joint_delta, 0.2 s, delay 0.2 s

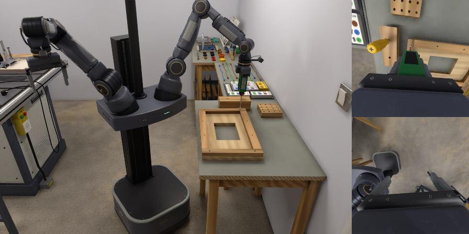R joints -30 -28 -41 91 -39 104 -20, 204 -486 401, 0 0 -100, 0 -100 0, 110. L joints 59 10 23 104 -24 57 30, 323 474 202, 0 1 -100, 83 -56 -1, 42. Torso joints 587. Base. Camera 1305 -619 810, -73 47 -49, 56 83 -2

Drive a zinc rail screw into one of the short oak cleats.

R500501502498501502501500 L503510497509496481498490 T499 B500500500
